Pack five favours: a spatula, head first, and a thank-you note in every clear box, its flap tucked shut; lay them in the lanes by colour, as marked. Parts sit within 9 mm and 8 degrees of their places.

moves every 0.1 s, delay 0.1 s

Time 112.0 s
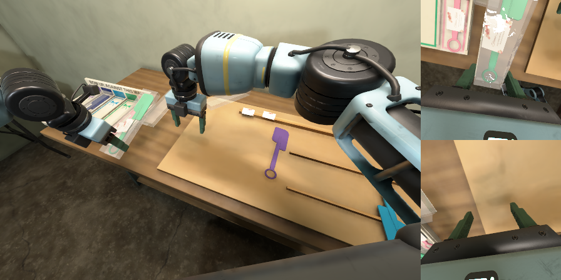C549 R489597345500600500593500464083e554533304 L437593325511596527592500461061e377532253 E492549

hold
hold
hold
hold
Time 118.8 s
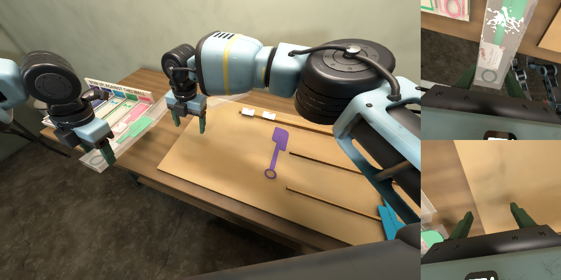C549 R489597345500600500593500464083e554533304 L434590311487599495591510460061e384525259 E492549

L503504508504500503500
L497501501
L477496492
L459493485e474499468
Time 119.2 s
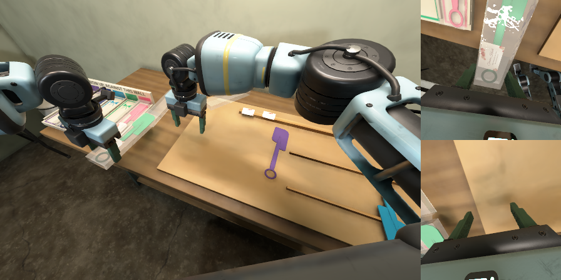C549 R489597345500600500593500464083e554533304 L433591313483599500591515460061e386525262 E492549

L468495487
L488498494
hold
hold
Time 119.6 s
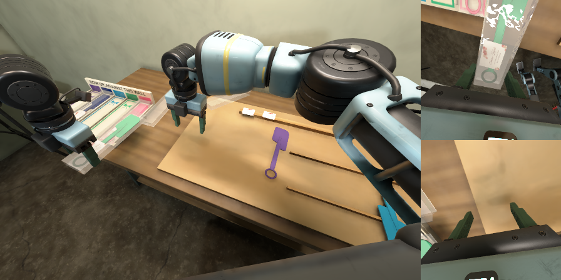C549 R489597345500600500593500464083e554533304 L423589309484599500591515461061e379525253 E492549

hold
hold
hold
L508501503
